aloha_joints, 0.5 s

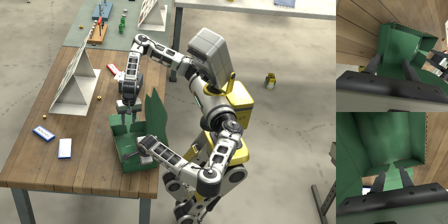R joints 109 37 -107 112 -78 80 -21, 398 -122 945, 1 0 -100, 100 4 1, 39. L joints 98 56 -100 118 -71 58 58, 390 108 947, 2 -53 -85, 3 -85 53, 60. Torso joints 370. Base. Camera 671 1251 2199, -25 -72 -65, -96 26 7
[1.715, 0.981, -1.740, 2.056, -1.237, 1.005, 1.004, 0.55, 1.902, 0.645, -1.863, 1.951, -1.367, 1.388, -0.361, 0.36, 0.370, 0.000, 0.000, 0.000]

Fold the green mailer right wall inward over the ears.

[1.799, 0.637, -1.848, 1.847, -1.192, 1.306, 1.169, 0.50, 1.892, 0.644, -1.872, 1.950, -1.373, 1.382, -0.362, 0.37, 0.370, 0.000, 0.000, 0.000]
